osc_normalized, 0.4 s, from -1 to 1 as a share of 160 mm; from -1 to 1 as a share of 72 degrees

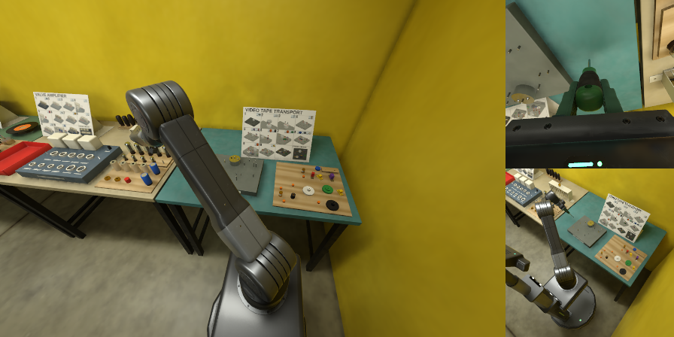R 546 460 998, 40 -13 -91, 30 95 0, 31. Base. Head 8 43. Camera -87 14 1527, 72 10 -69, 14 -99 0

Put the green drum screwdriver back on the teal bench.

[-0.128, 0.040, -0.116, 0.018, 0.066, 0.001, 0.52, 0.000, 0.000, 0.000, 0.000, 0.000]
